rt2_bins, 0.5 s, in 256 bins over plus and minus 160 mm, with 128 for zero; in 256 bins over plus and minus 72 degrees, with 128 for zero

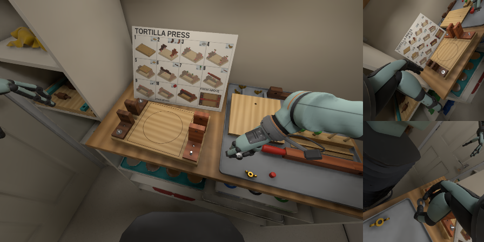R 323 -172 93, 0 1 -100, -11 99 1, 8, tips 15 25 91, 15 54 91, 5 37 55. L 332 320 264, 0 1 -100, -87 50 0, 81, tips 13 10 103, 18 -89 104, 3 -90 105. Base. Camera 146 -9 497, 61 1 -80, 1 -100 -1

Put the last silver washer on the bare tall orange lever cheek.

0 128 131 129 127 128 128 255 128 128 128 128 128 128 128 128 128 127 132 127 127 128 128 0 128 128 128 128 128 128 128 128 128 139 208 138
